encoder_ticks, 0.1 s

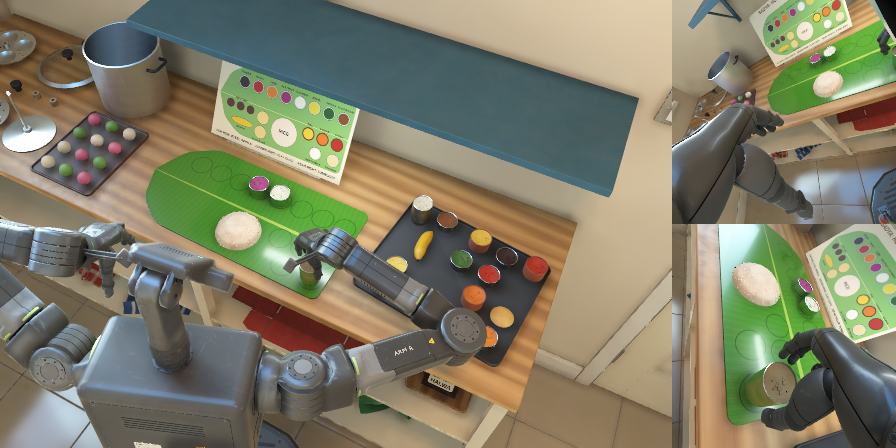R joints 84 65 -69 131 70 -68 33, 435 -183 79, 1 0 -100, 84 55 1, 67, tips 15 6 125, 24 88 125, 7 88 125, -10 40 63, -21 39 58. L joints 153 49 -65 136 126 -106 94, 224 157 324, 0 0 -100, -100 0 0, 96, tips 15 12 123, 21 -106 124, 4 -106 125, -13 -107 122, -28 -104 102. Torso joints 186. Base. Camera -357 -304 1307, 60 5 -80, 11 -99 3
2999,2791,1267,3534,2842,1280,2426,67,15,6,125,24,88,125,7,88,125,-10,40,63,-21,39,58,3791,2609,1306,3593,3483,837,3122,96,15,12,123,21,-106,124,4,-106,125,-13,-107,122,-28,-104,102,186,0,0,2048

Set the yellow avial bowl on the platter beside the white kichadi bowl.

3030,2799,1280,3527,2883,1261,2414,68,15,5,125,24,88,125,7,89,125,-10,40,65,-21,39,58,3792,2609,1306,3592,3484,836,3122,96,15,12,123,21,-106,124,4,-106,125,-13,-107,122,-28,-104,102,185,0,0,2048
